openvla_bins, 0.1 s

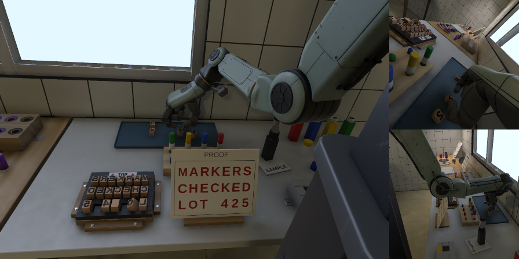R -51 -7 819, -8 83 55, -99 1 -15, 10, tips 22 36 129, 23 77 131, 8 53 89, -13 48 80. Base. Camera 470, 8 -84 -54

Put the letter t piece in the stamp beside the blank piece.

128 128 127 128 150 142 21 128 128 128 128 128 128 128 128 128 128 128 128 128 128 128
